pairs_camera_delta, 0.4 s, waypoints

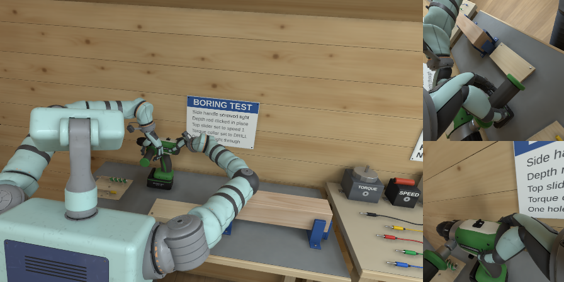R -180 30 1204, -88 40 25, 5 -44 90, 53, tips 14 9 104, 19 75 105, 5 74 105. L -259 62 1108, -43 77 47, -90 -42 -12, 39, tips 12 -13 104, 18 -65 105, 3 -65 105. Base. Camera 776, 5 -90 -43

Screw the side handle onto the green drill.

R: position x=+0 y=+4 z=+0 rotation rx=-0.7 ry=-0.2 rz=-0.4 grip=-15 thumb thumb_x=-2 thumb_y=+35 thumb_z=-10 index index_x=-2 index_y=-27 index_z=-4 middle middle_x=+0 middle_y=-16 middle_z=-3 | L: position x=-2 y=+0 z=-2 rotation rx=-5.0 ry=+24.3 rz=-48.5 grip=-1 thumb thumb_x=+0 thumb_y=+0 thumb_z=+0 index index_x=+0 index_y=+0 index_z=+0 middle middle_x=+0 middle_y=+0 middle_z=+0 | base forward=+0 left=+0 turn_left=+0.0
